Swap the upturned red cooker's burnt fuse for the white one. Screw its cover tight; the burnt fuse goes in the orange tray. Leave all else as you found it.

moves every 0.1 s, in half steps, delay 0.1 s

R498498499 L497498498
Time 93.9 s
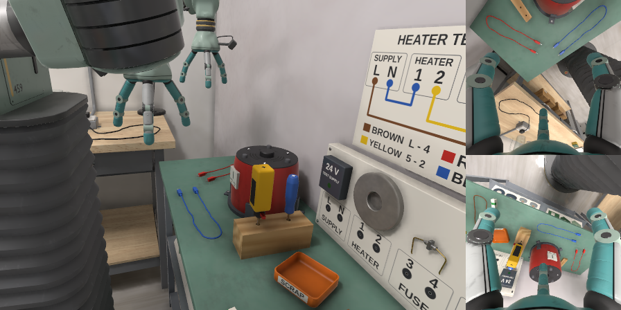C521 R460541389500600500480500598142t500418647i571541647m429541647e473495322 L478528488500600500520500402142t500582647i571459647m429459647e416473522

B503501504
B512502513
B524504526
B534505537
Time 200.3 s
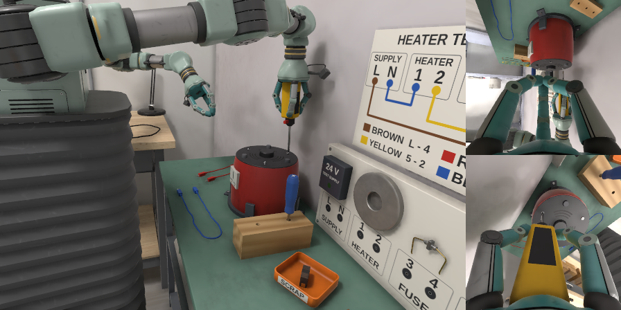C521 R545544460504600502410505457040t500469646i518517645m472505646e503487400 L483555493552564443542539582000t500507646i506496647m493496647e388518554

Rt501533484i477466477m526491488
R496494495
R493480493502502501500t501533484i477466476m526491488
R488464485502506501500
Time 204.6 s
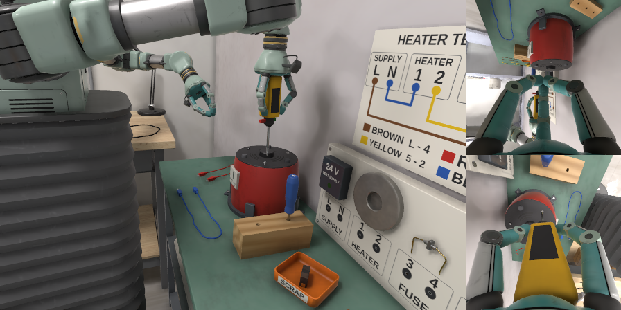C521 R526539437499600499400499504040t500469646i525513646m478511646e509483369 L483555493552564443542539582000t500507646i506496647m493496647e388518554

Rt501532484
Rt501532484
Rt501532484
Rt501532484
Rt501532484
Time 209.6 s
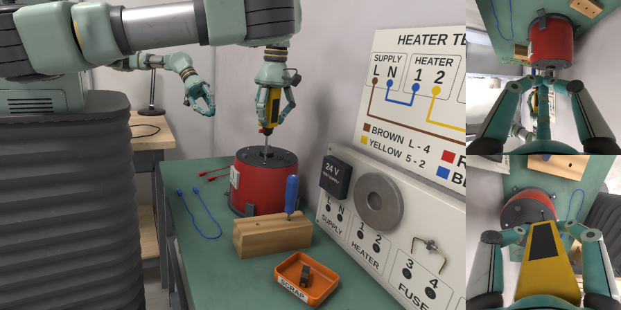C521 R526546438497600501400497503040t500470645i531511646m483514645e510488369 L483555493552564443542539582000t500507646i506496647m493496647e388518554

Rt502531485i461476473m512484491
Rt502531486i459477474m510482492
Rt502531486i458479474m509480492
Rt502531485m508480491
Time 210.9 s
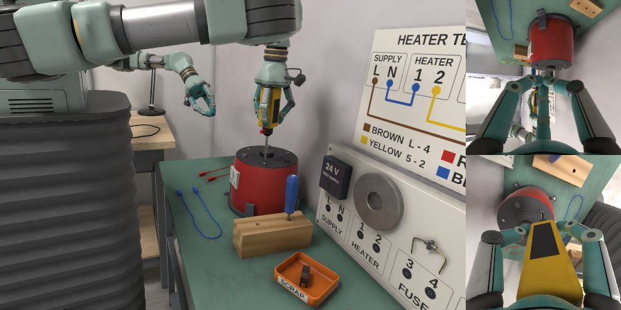C521 R526546438497600501401497486040t500470645i529512646m481512646e510488368 L483555493552564443542539582000t500507646i506496647m493496647e388518554

R498488499500470500500t502531485m517480487
R498488499500472500500t502531485i462474470m519482487
R497488498498476499500t502531485i464472470m521484487
R497488498498478499500t502532484i466471470m523486487
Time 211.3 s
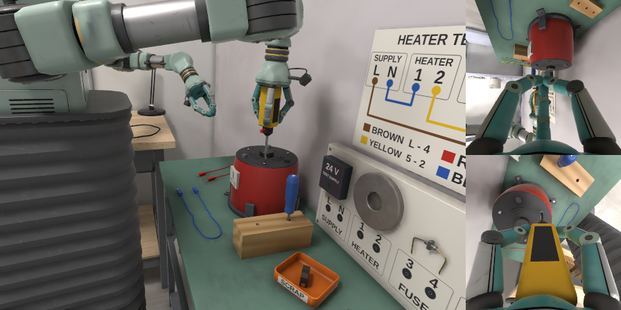C521 R526546438496600500406496465040t500470646i521516645m475508646e510486369 L484555493552564443542539582000t500507646i506496647m493496647e388518554

Rt501532485i468470471m525489488
R496496495500494500500t501532485i472469474m527491488
R498498496t501531485i473469474m527492488
Rt501532484i474468475m527492488
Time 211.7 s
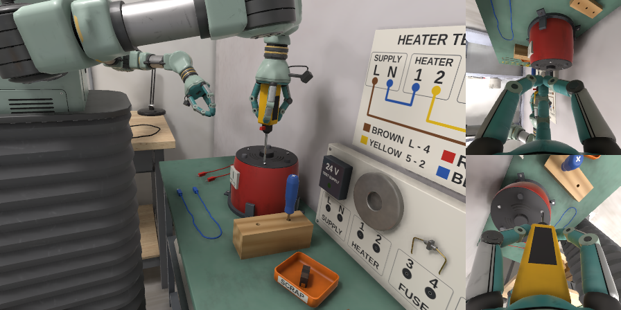C521 R526544438497600499410496456040t500470646i518517645m473506646e509485370 L483555493552564443542539582000t500507646i506496647m493496647e388518554

hold
R498494496t501532485i474468475m527493488 Lt500496499
R497478498 Lt500502500i500500499m500499499
R497464491500498500500t501532484i474467474m527493488 Lt500513501i510494500m491495500
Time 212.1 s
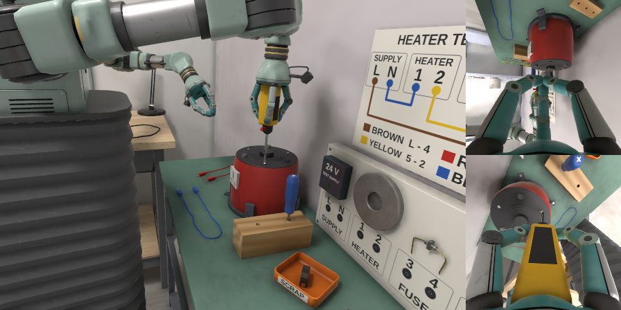C521 R526545438496600499410496456040t500470646i520517645m474507646e509485370 L483555493552564443542539582000t500507646i506496647m493496647e388518554

R493464464500480500500 Lt500520500i516491500m486492500
R488482429500460500500 Li515491500m486492500
R483512397501440498500t501532485i472467474m525493488
R481540376501428498500 Lt500503500
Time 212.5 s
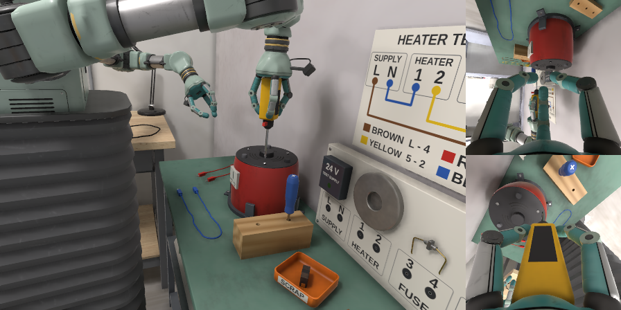C521 R525540433497600498416496446040t500470646i524515645m477509646e509481364 L483555493552564443542539582028t500524647i518489647m482490646e388518554

R480564370500424500500 Li502499500
R479574377499426502500t501532485i468470474m521490490 Lt500499500
R480578397499438502500 Li500501500
R485574419499452502500
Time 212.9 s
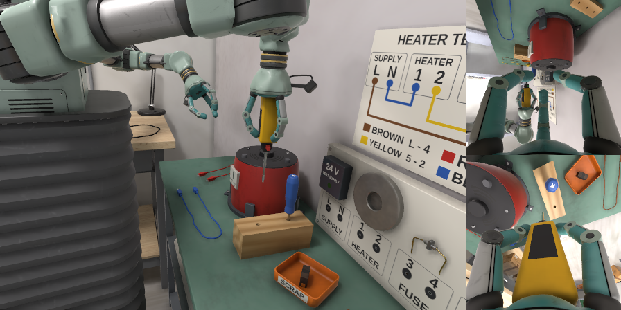C521 R522550410499600498449497414040t500470646i527513646m480511645e507486342 L483555492552564444542539582037t500527647i523486647m478487646e388518554

R489560452500470500500t501532485m519490490 Lt500499500
R494544477t501532485
R497522493500496500500t501532485
R498506499t501532484
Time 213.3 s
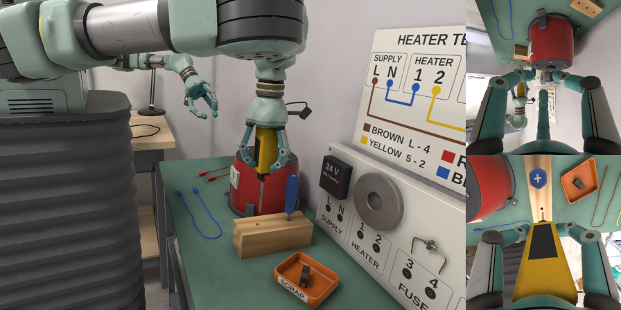C521 R520563399499600497471497404040t500470646i527513646m480511646e505492333 L483555492552564444542539582036t500526646i522487647m478487646e388518554

Rt501532484m518490490
Rt501532484
Rt501532484
Rt501532485
Rt501532485
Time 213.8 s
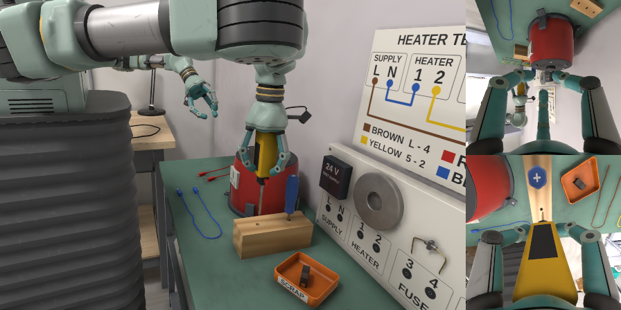C521 R520564399498600497471497404040t500470646i527513646m480511646e505493333 L483555492552564444542539582035t500526646i522487647m478487646e388518554

Rt501532485 L497498501
R497496501t501532485m518490491
Rt501532485 L497498501
Rt501532485
Rt501532485
Rt501532484
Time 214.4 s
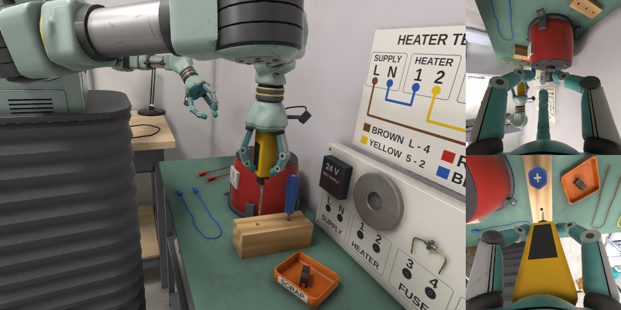C521 R520564399498600497471497404040t500470646i527513646m480511646e505493333 L483555493552564444542539582035t500526646i522487647m478487646e388518554

Rt501532484
Rt501532485
Rt501532485
Rt501532485
Rt501532484
Rt501532484
Rt501532485
Rt501532485
Rt501532485
R498502499t501532484
R497514501500504500500t501532484
R497526501500506500500t501532485
R497532501501506498500t501532485
R497532501501504498500t501532485
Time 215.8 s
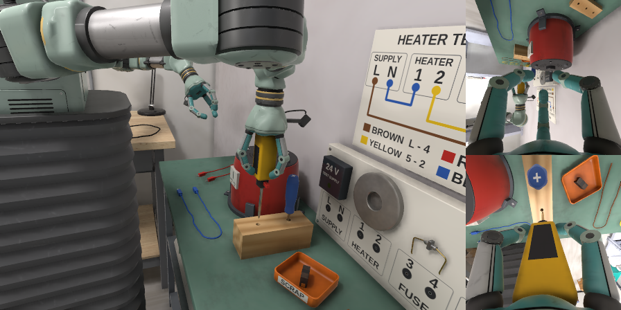C521 R520567399498600497469497405040t500470646i527513646m480511646e505495333 L483555493552564444542539582035t500526646i522487647m478487646e388518554

R498530499t501532484
R497528498t501532484
R497528498t501532485i466472474
R498538499t501532485
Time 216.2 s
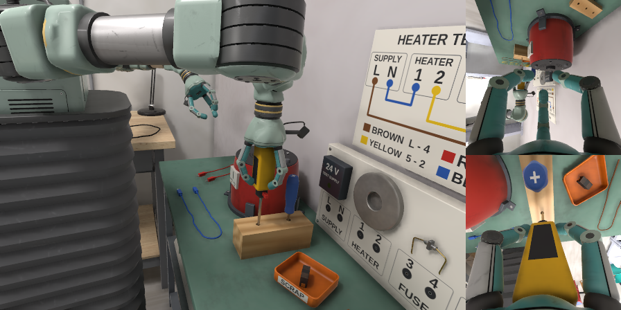C521 R520574399499600497467497406040t500470646i527513646m480511646e506499334 L483555493552564444542539582035t500526646i522487647m478487646e388518554

R497562498t501532485m517489491
R500556500t501532484
R498542499t501532484
R497522498t501532484
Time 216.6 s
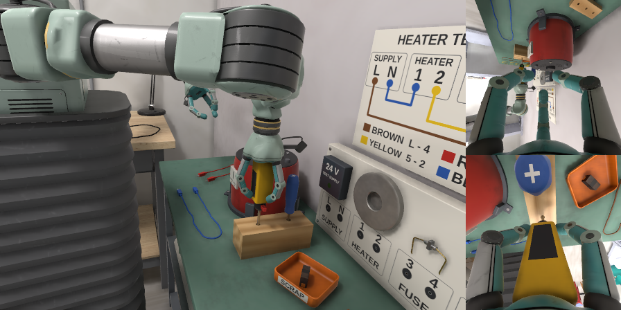C521 R520583399498600497467497406040t500470646i527513646m479511646e507504335 L483555493552564444542539582035t500526646i522487647m478487646e388518554

R497506498t501532485
Rt501532485m518490491
R498496499t501532484i467471473
Rt501532484
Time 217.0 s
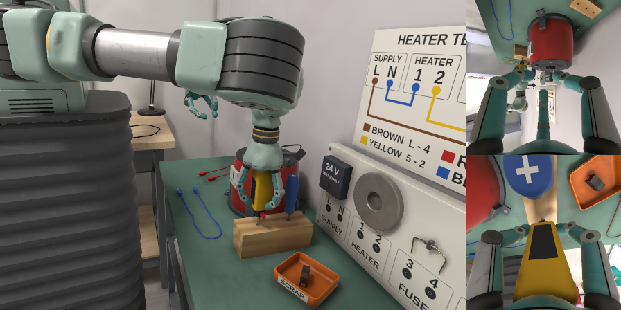C521 R520587399499600497467497406040t500470646i527513646m479511646e507506335 L483555493552564444542539582035t500526646i522487647m478487646e388518554

Rt501532484
R498498499t501517494i480485490m509495496
Rt500500501i499500500m500499500
Rt500498500i501500500m499501500
Rt500497500i503500500m498501500
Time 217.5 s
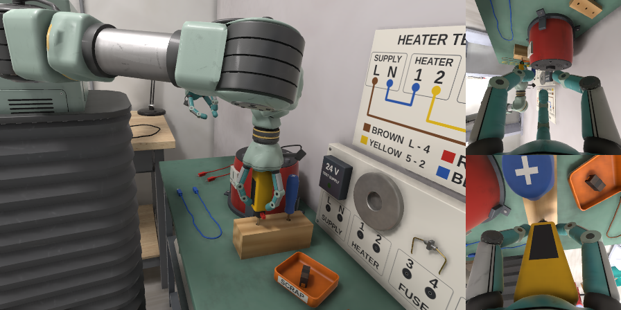C521 R520587399499600497467497406041t500469646i527514646m478511646e507506335 L483555493552564444542539582035t500526646i522487647m478487646e388518554

Rt500497499i503500499m498502499
Rt500496500i503502500m493505500
Rt500496500i503503500m492505500
Rt500499501i501502501m493505501
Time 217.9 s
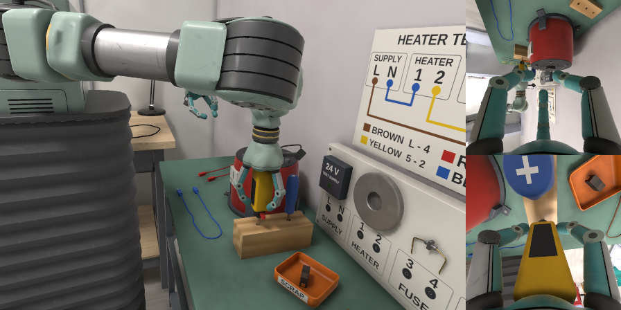C521 R520587399499600497467497406049t500465646i530515646m476513646e507506335 L483555493552564444542539582035t500526646i522487647m478487646e388518554

R497490498t500501500
R497474498i500501500
R498452499
R498428499
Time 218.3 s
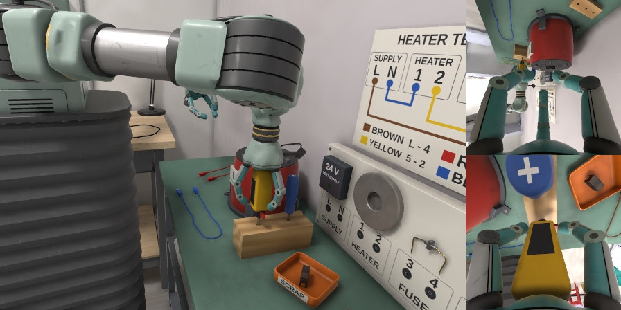C521 R520585399499600497467497406056t500464647i531517647m469518647e506505335 L483555493552564444542539582035t500526646i522487647m478487646e388518554

R498404499
R498382499
R491372496
R478370493
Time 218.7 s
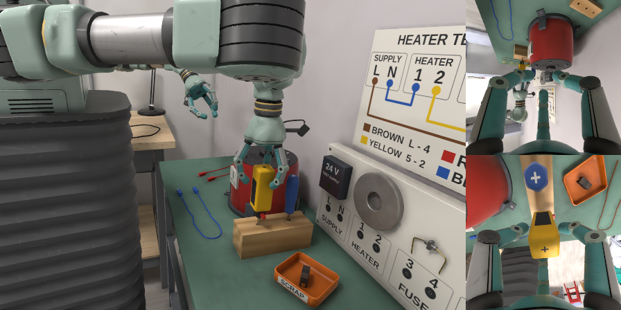C521 R520569399499600498467497405056t500464646i531518646m469518647e506496333 L483555493552564443542539582035t500526646i522487647m478487646e388518554

R455386484
R428408475
R418438471
R429462476
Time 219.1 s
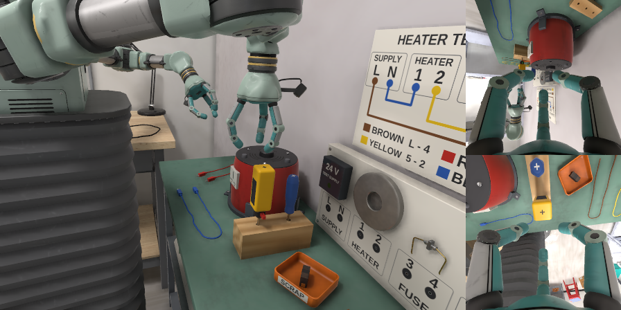C521 R513548397499600498467498405056t500464646i531518646m469518647e502485329 L483555493552564443542539582035t500526646i522487647m478487646e388518554

R455480484
R478490493
hold
hold
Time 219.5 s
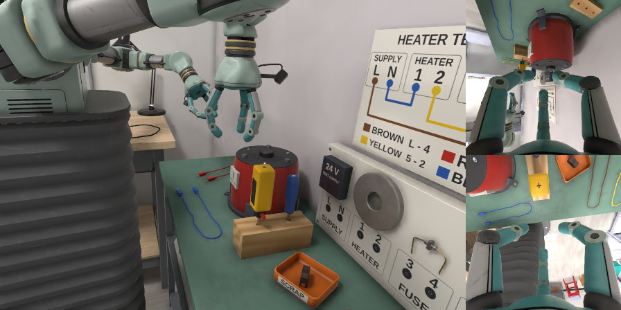C521 R503543394499600498467497406056t500464646i531518646m469518647e500483325 L483555493552564444542539582035t500526646i522487647m478487646e388518554

hold
hold
hold
hold
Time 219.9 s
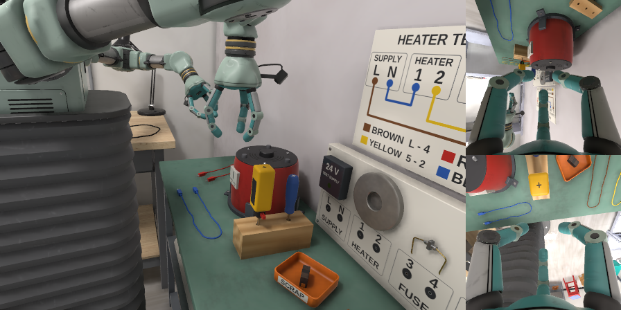C521 R503543394499600497467497406056t500464646i531518646m469518647e500483325 L483555493552564443542539582035t500526646i522487647m478487646e388518554

hold
hold
hold
hold
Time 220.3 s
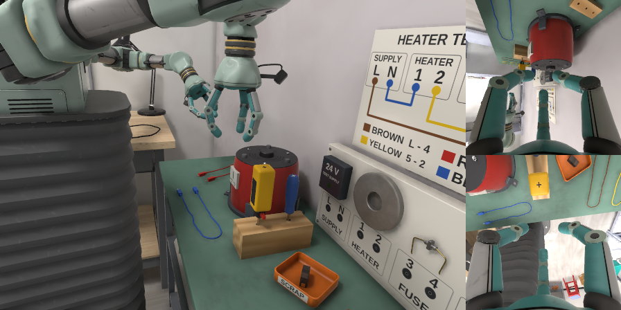C521 R503543394499600497467497406056t500464646i531518646m469518647e500483325 L483555493552564444542539582035t500526646i522487647m478487646e388518554

hold
hold
hold
hold
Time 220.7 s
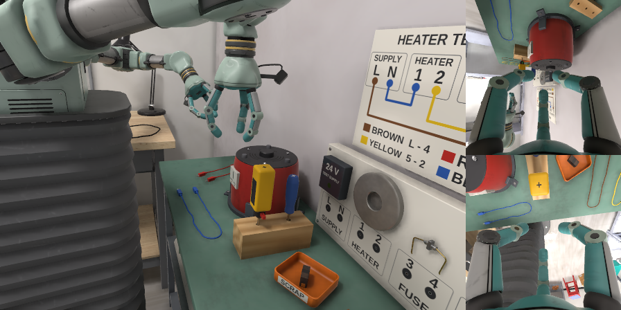C521 R503543394499600497467497406056t500464646i531518646m469518647e500483325 L483555493552564444542539582035t500526646i522487647m478487646e388518554

done
